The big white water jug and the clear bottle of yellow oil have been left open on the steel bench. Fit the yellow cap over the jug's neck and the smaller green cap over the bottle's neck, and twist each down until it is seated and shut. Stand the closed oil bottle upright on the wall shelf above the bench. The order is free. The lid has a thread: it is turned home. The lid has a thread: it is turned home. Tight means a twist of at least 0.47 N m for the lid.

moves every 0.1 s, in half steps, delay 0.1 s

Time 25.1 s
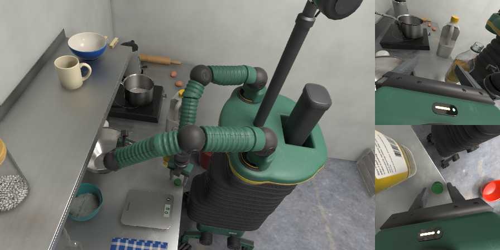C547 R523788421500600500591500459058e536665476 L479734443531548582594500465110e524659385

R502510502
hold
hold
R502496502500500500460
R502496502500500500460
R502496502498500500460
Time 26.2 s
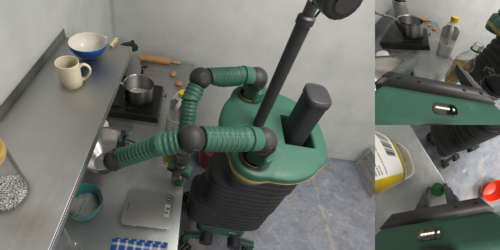C547 R523789421500600500591500459035e536666475 L479734443531548582594500465110e524659385

hold
R510486501500490500500e497498508
R522472500500474500500e499486510
R536444502500452500500e502462516
R548420507500432500500e505444525
R547398515500416500500e508432539
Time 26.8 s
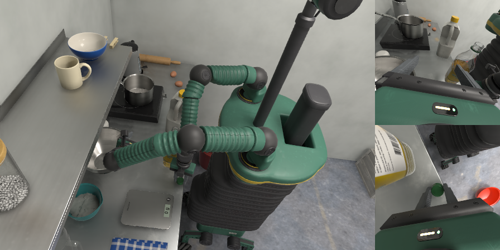C547 R528782421500600500598500483035e537658479 L479734443531548582594500465110e524658385

R542388522500406500500e509434553
R531382531502402498500e510436563
R520380540502402498500e511442571 L506500503
R507380545502402498500e512450580 L517510496
R499384550502402500500e513460584 L532524485
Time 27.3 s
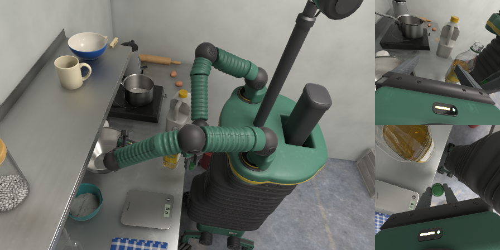C547 R536752427499600499578501563035e541641496 L479735443531548582594500465110e524658384

R490386555502402498500 L545548470
R480390558502402498500 L561568458
R467394563500402498500 L581570458
R459402566500404500500e508504581 L594556465
R449418565502410500500 L588532481
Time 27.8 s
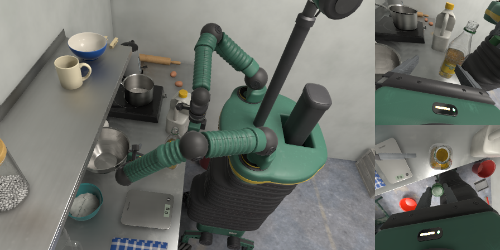C547 R530722444500600499492501600035e546635519 L497751434531548582594501465110e528659375

R443438561502420500500 L573512491
R453464545502440498500 L544502499
R467486529500462500500 L520498500
R482496514500482500500
R493498505
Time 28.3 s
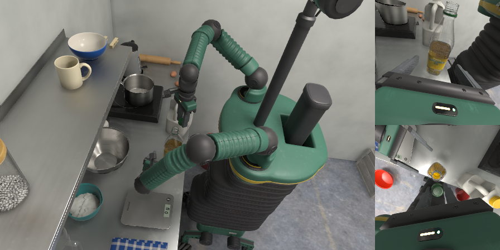C547 R519714454500600500448500585035e545639527 L507753432531548582594500465110e531655372

hold
hold
hold
L502498502
L502498504
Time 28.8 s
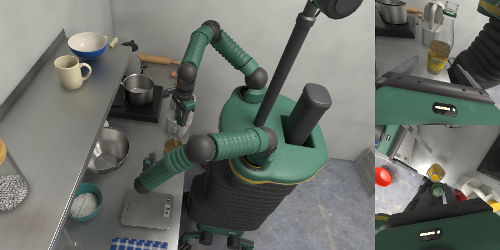C547 R519714454500600500447500585035e545639527 L507753432531548582594500465110e530655372

L505502509
L508506517
L515516532
L519524546
L524530559
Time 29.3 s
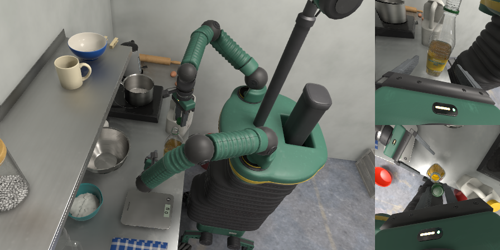C547 R519714454500600500447500585035e545639527 L510758439531548582594500465110e529657374

L525532565
L525532565
L524532561
L521526550
L516518540
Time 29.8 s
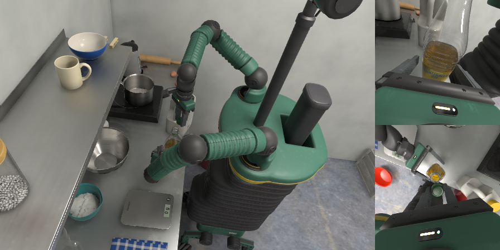C547 R519714454500600500447500585035e545639527 L515766453531548582593500464110e525663378

L510510523
L507504511
hold
hold
hold
L502498502500500500460
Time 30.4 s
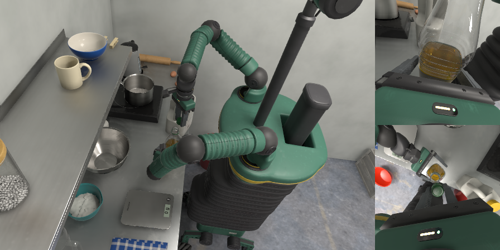C547 R519714454500600500447500585035e545639527 L517768456531548582594500465110e524665379

L502498502500500500460
L502496502500500500460
L502496500500500500460
L502496500500500500490
L502496500500500500490
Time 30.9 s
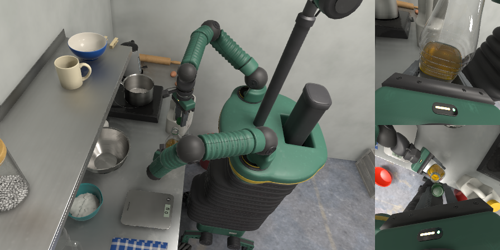C547 R519714454500600500447500585035e545639527 L516768456531548582594500465077e524665379

L502496500500500500490
L502496500500500500490
hold
hold
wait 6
R498498496
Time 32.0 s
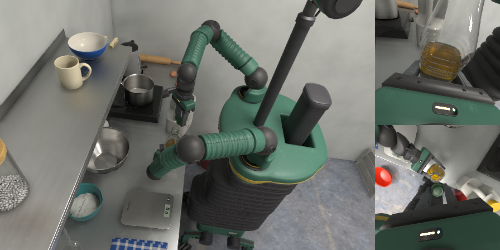C547 R519714454500600500447500585035e545639527 L516768456531548582593500465076e524665379

R491504491
R484514484
R482526482
R485528486
R493528493e487520493
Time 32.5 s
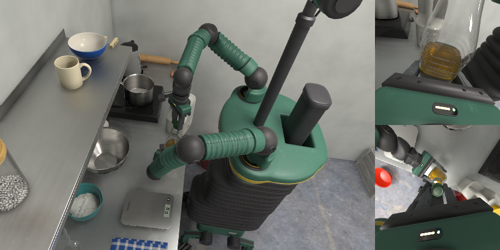C547 R514720450501600500447500585035e542642523 L516768456531548582593500465076e524665379

R500520498e490516499
R504514502e494512501 L502496500
R504508502
R502510502
hold
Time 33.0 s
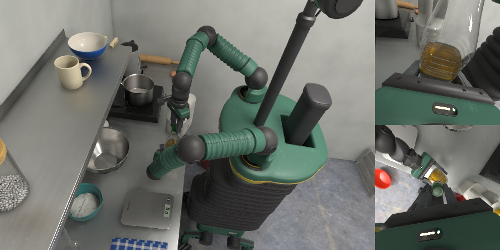C547 R514721450499600500447499585035e541644523 L516768456531548582594500465076e524665379

hold
R502506500
R502502500
hold
R504502500
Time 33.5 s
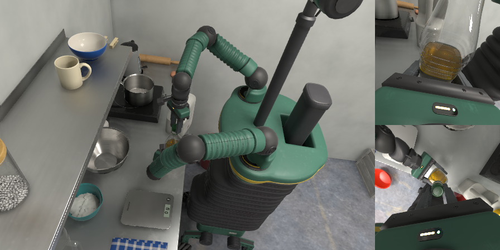C547 R514721450500600500447500585035e541644522 L516768456531548582593500465076e524665379

hold
R504502502
hold
R504502504
hold
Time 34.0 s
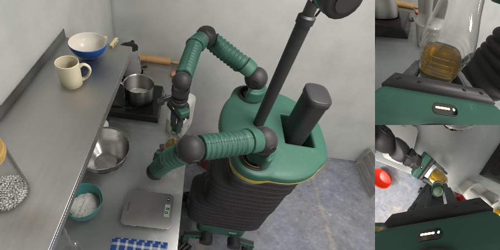C547 R514721450500600500447500585035e541644523 L516768456531548582593500465076e524665379

R502502504
R500502502
hold
R502502502
R504502502
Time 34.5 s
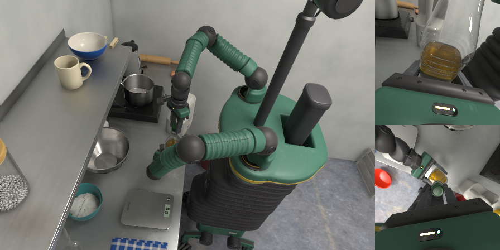C547 R514721450500600500447500585035e541644523 L516768456531548582593500465076e524665379

hold
hold
R502502500
R504502498
hold
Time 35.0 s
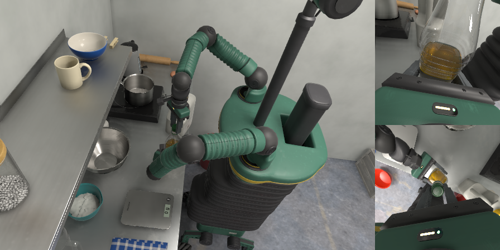C547 R514721449500600500447500585035e541644522 L516768456531548582593500465076e524665379

R506502501
R506502503
R506502505
R504502504
R503502506
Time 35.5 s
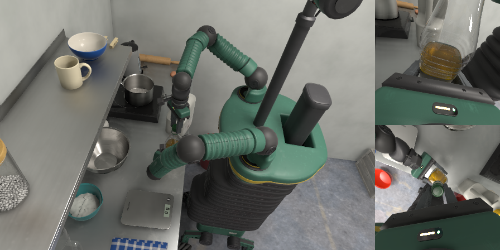C547 R514721450500600500447500585035e541643523 L516768456531548582593500465076e524665379

R502502504
R500502504
R500502502
R500502502
R500502500
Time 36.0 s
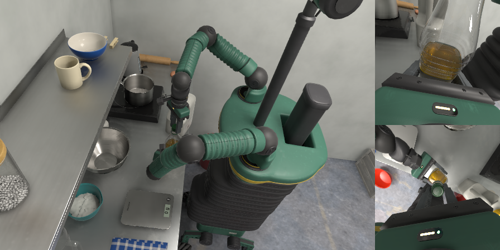C547 R514721450500600500447500585035e541644523 L516768456531548582593500465076e524665379

R502502500
L502496500
R504502502
hold
hold
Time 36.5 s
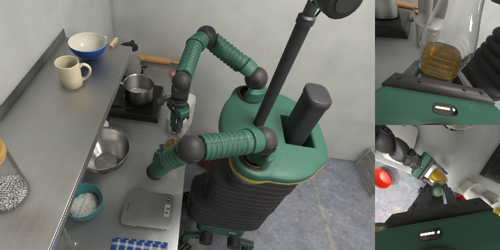C547 R514721450500600500447500585035e541643523 L516768456531548582593500465076e524665379

hold
R504502498
hold
R506502499
R508502501
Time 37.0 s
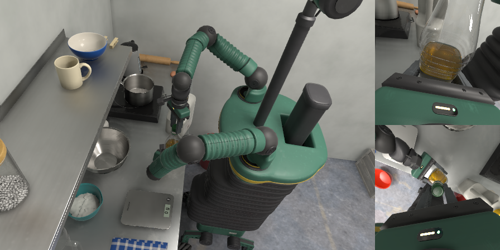C547 R514721449500600500448500585035e541643522 L516768456531548582593500465076e524665379

R508502503
R506502505
hold
R503502506
hold
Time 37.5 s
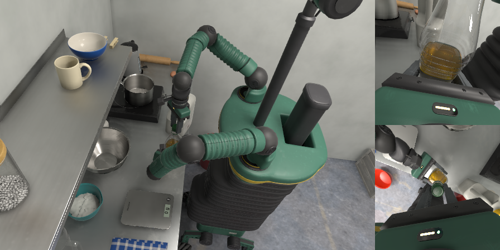C547 R514721450499600500447500585035e541643523 L516768456531548582593500464076e524665379

R501500506
hold
R500502504
R500502502
R500502500
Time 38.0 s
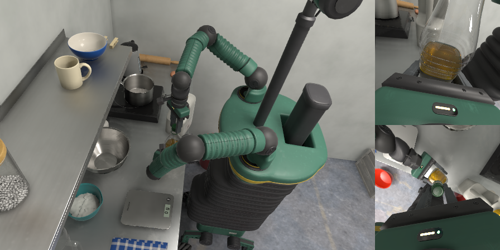C547 R514721450500600500447500585035e541643523 L516768456531548582593499464076e524665379

R500502500
R500502498
R502502498
R504502498
R504502502
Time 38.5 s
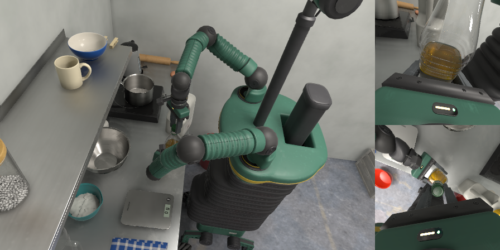C547 R514721449500600500447500585035e541643522 L516768456531547582594500465076e524665379

R504502504
R504502504
hold
hold
R502498502
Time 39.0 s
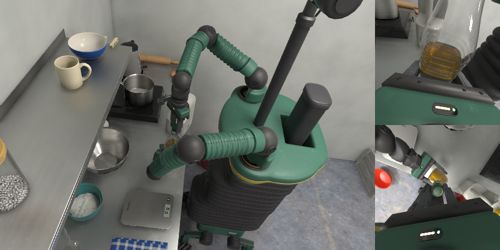C547 R514721450500600500447500585035e541643523 L516768456531548582594500465076e524665379

R502494502
R502494500
R502494500
R502496500
hold
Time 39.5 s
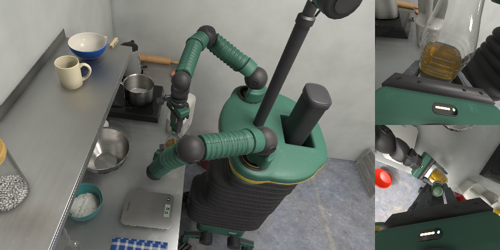C547 R514721449500600500447500585035e541643522 L516768456531548582593500465076e524665379

hold
R502500502
R502504502
R502506502
R504504502
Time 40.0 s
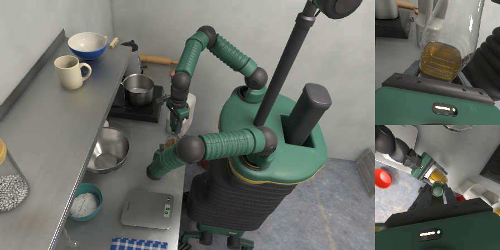C547 R514722450500600500447500585035e541644522 L516768456531548582594500465076e524665379

hold
hold
R502498502
hold
hold
R504502500
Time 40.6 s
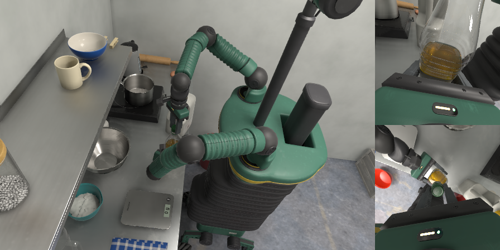C547 R514722450500600500447500585035e541644523 L516768456531548582594500465076e524665379

R504506500
R502508502500506500500
R502506502500516500500e496508500
R504504502500544500500
R504502502500574502500
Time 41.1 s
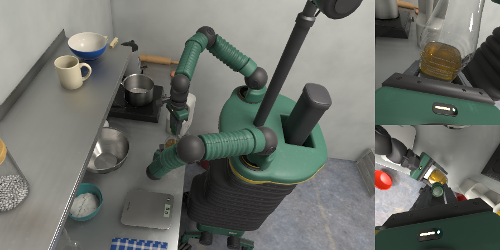C547 R514724450500600500461500592035e541644522 L516768456531548582593500464076e524665379

R504502502500596502500e511476491
R502502500500606500500
R502502500500612500500
R502502500500614500500e516472482
R504502500500614500500
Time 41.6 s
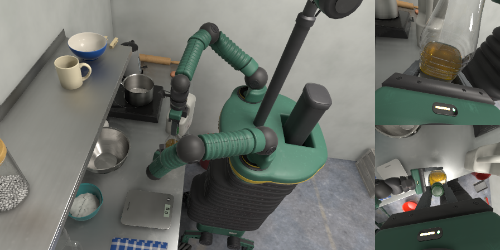C547 R514724450500600500542500591035e545636519 L516768456531548582593500464076e524665379

R502502502500614500500
R502502500500614500500e516474480
R502502500500614500500
R502502500500614500500
R504502502500614500500e519478476
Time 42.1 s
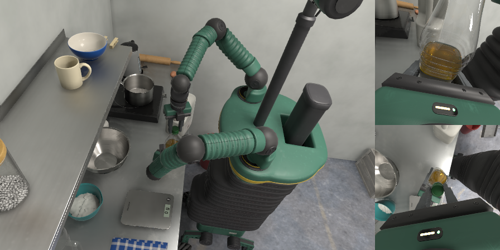C547 R514724450500600500599500512035e550628513 L516768456531548582593500464076e524665379

R504502502500614500500
R502502502500614500500
R502502500500614500500
R502502500500614500500e515484475
R502502502500612500500
